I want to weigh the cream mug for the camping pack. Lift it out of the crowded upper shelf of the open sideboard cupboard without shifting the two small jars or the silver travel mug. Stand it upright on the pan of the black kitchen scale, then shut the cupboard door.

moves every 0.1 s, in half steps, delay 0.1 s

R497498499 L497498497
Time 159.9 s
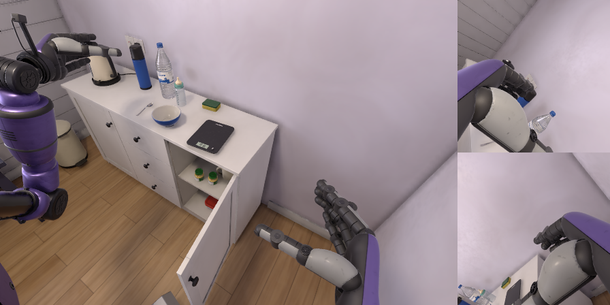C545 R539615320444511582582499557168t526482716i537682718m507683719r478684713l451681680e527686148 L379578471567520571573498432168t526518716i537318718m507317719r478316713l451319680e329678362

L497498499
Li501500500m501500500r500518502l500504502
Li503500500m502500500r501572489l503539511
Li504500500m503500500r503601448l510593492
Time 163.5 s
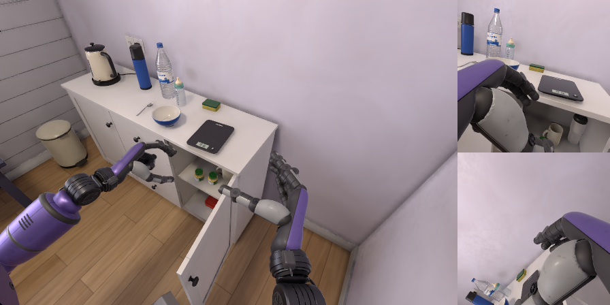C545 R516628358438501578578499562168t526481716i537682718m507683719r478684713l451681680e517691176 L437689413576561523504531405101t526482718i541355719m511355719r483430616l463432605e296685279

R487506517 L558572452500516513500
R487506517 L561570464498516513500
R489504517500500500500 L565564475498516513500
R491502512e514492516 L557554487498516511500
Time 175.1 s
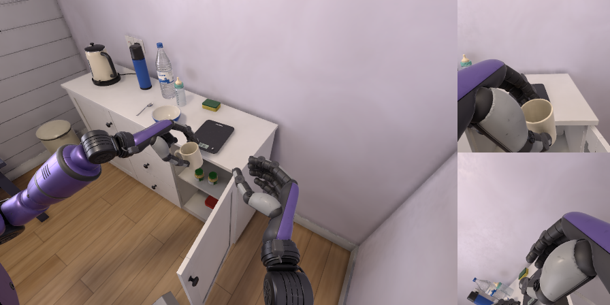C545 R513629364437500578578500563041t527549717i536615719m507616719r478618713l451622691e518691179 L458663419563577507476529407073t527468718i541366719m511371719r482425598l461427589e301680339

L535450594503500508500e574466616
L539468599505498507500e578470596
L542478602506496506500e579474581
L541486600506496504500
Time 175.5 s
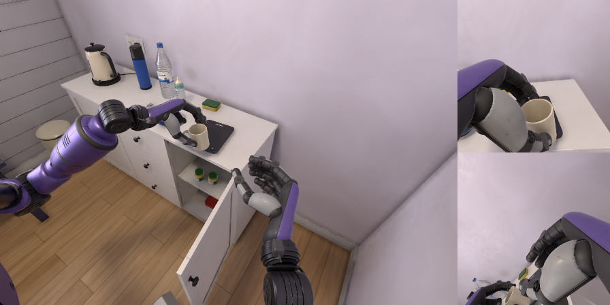C545 R513629364438500578578500562044t526547717i536616719m507617719r478618713l451622691e518691179 L466655440557582507473527408073t527468718i541366719m511371719r482425598l461427589e314671365

L539492594506496504500
L535498587506494504500
L531504576505494502500
L526510563506494500500
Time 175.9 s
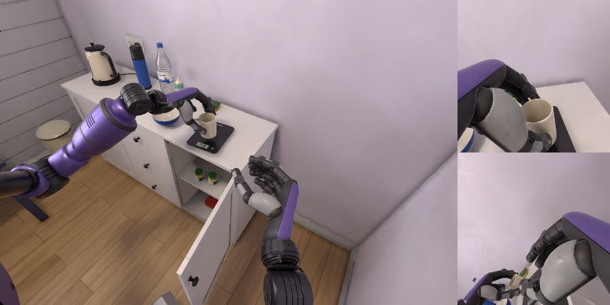C545 R513629364438500578578500562044t526547717i536616719m507617719r478618713l451622691e518691179 L475655459551586508472525407073t527468718i541366719m511371719r482425598l461427589e327664379

L520514550
L512510534506496498500
L505504513
hold
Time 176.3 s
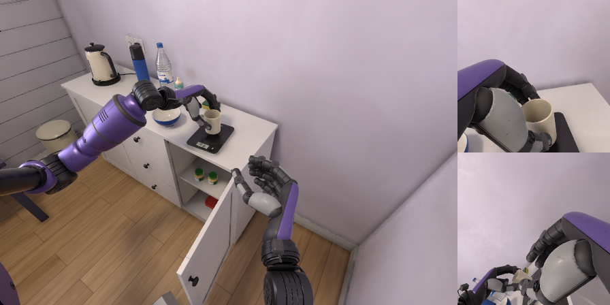C545 R513630364437500578578500563044t526547717i536616719m507617719r478618713l451622691e518691179 L479658469550586509472525407073t527468718i541366719m511371719r482425598l461427589e334662383

hold
hold
L497498499502498499500
L497498499
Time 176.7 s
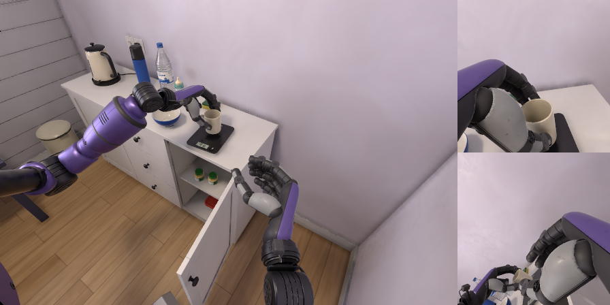C545 R513630364437500578578500563044t526547717i536616719m507617719r478618713l451622691e518691179 L479658469550586511473527407073t527468718i541366719m511371719r482425598l461427589e334663381

L499504498
L499512498
L497518499
L497516499
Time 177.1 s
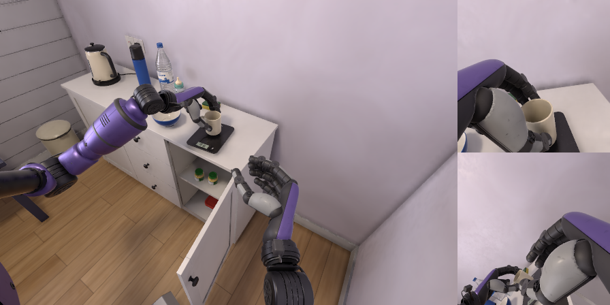C545 R513630364437500578578500563044t526547717i536616719m507617719r478618713l451622691e518691179 L479661469550586511474527407073t527468718i541366719m511371719r482425598l461427589e334665380

L497514499
L497512497
L497506497
hold
